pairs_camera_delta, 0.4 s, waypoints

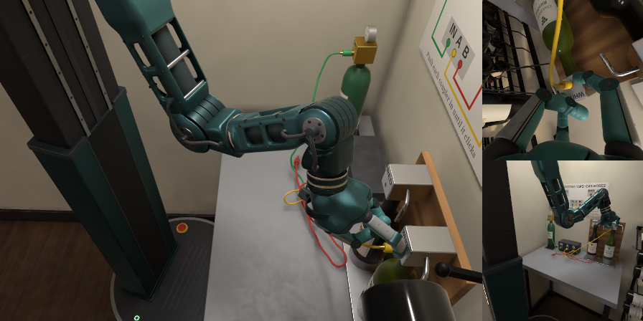R 234 140 624, 70 64 31, 71 -65 -28, 40, tips 0 30 107, 24 14 153, -24 14 152. Base. Camera 1636, -3 -65 -76

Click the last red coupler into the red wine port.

position x=-49 y=-40 z=+11 rotation rx=-0.9 ry=-5.6 rz=-7.1 grip=-1 thumb thumb_x=+0 thumb_y=+0 thumb_z=+0 index index_x=+0 index_y=+0 index_z=+0 middle middle_x=+0 middle_y=+0 middle_z=+0 | base forward=+0 left=+0 turn_left=+0.0
